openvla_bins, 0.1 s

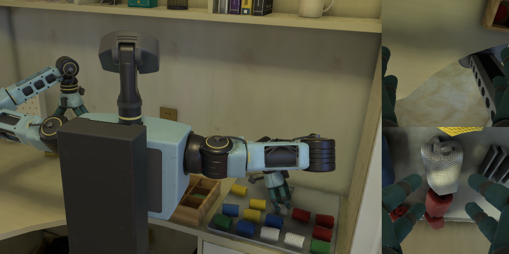R 334 271 1370, 38 89 24, 26 -35 90, 47, tips 19 -32 131, 19 32 131, -19 31 131, -19 -31 131. L -430 -1 1380, -3 93 37, 97 12 -23, 112, tips 19 66 131, 19 -66 131, -19 -66 131, -19 66 131. Base. Camera 808, 3 -93 -37

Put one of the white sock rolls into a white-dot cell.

128 128 128 128 128 128 108 128 128 128 128 128 128 128 128 128 128 128 128 128 128 128 128 128 128 255 128 128 128 128 128 128 128 128 128 128 128 128 128 128 128
